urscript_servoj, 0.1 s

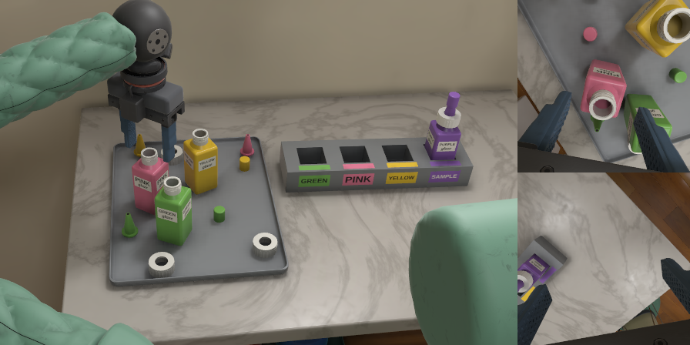R joints 118 46 -96 98 -69 101 -107, 760 -235 282, 0 0 -100, -34 -94 0, 110. L joints 132 75 -121 120 104 -94 20, 612 449 133, 0 0 -100, -38 -93 0, 64. Torso joints 504. Camera -261 214 829, 77 5 -64, 10 -99 4
servoj([2.0587, 0.8004, -1.6837, 1.7095, -1.2084, 1.7567, -1.8676]) # right
rq_move(0) # right
servoj([2.3002, 1.3056, -2.1034, 2.0865, 1.8068, -1.6326, 0.3497]) # left
rq_move(107) # left
set_torso([0.504])

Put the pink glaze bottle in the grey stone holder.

servoj([2.2564, 1.3175, -2.1110, 2.1027, 1.7688, -1.5948, 0.3607]) # left
